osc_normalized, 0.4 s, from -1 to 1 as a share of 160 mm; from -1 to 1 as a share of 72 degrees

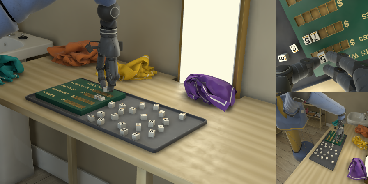R 682 -419 64, 0 0 -100, 76 65 0, 7, tips 0 -15 177, 15 16 178, -15 13 177. Base. Camera -769 -947 629, 90 26 -36, 29 -96 2

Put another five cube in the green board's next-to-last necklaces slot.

[-0.006, 0.007, -0.071, 0.008, -0.006, -0.019, 1.00, 0.000, 0.000, 0.000, 0.000, 0.000, 0.000, 0.000, 0.000, 0.000, 0.000, 0.000, 0.000]
